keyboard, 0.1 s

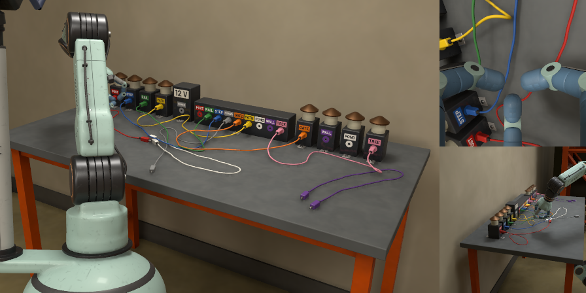R -353 488 1624, 44 86 27, -86 49 -14, 18, tips 0 -17 133, 14 9 133, -15 8 132. Base. Camera 582, 1 37 93, 100 -2 0

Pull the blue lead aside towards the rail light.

> d11 r1 s22 k2 e5 j1
